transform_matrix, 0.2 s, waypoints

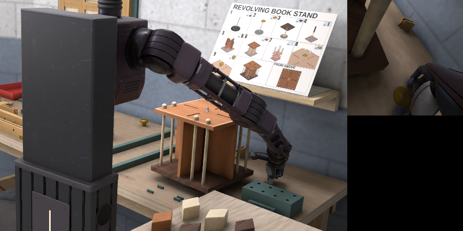R 578 -302 -3, 1 0 -100, 92 39 1, 26, tips 13 13 90, 13 67 91, 5 37 63, -8 34 56, -18 33 50. Base. Camera -1036 -877 696, 82 50 -27, 53 -84 6
matrix: -0.390 0.921 0.008 0.578 0.921 0.390 -0.003 -0.302 -0.006 0.006 -1.000 -0.003; gripper: 0.026; thumb: 0.013 0.013 0.090; index: 0.013 0.067 0.091; middle: 0.005 0.037 0.063; ring: -0.008 0.034 0.056; little: -0.018 0.033 0.050
base: 0.000 0.000 0.000

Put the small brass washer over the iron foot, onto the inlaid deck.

matrix: -0.391 0.920 0.008 0.577 0.920 0.391 -0.005 -0.302 -0.008 0.005 -1.000 -0.006; gripper: 0.022; thumb: 0.014 0.018 0.090; index: 0.013 0.063 0.092; ring: -0.008 0.033 0.055
